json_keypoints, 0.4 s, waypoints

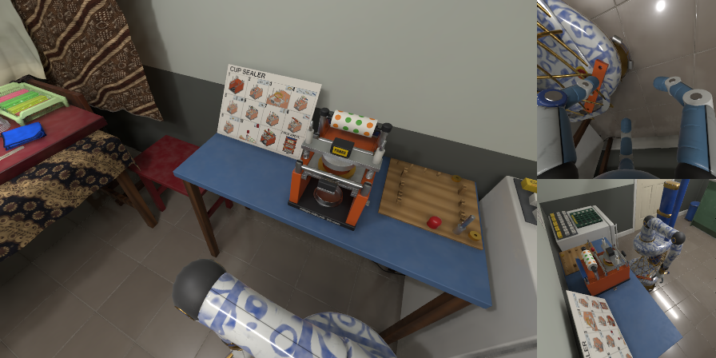R 123 280 413, -1 -14 -99, 85 52 -8, 86, tips 0 -51 147, 44 25 147, -45 25 147. Base. Camera 16 176 1414, 66 21 -72, 31 -95 0
{"arm": {"points": [124.3, 296.3, 532.3, 77.9, 252.7, 417.6, 168.4, 307.5, 409.3], "thumb": [0.0, -51.4, 146.7], "index": [43.6, 25.5, 146.5], "middle": [-44.7, 25.1, 147.0]}, "base": [0.0, 0.0, 0.000]}

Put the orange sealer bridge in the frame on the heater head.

{"arm": {"points": [102.3, 241.0, 467.4, 58.9, 195.0, 352.4, 144.2, 257.1, 344.2], "thumb": [0.0, -51.2, 146.7], "index": [43.7, 25.5, 146.5], "middle": [-44.4, 25.0, 147.0]}}
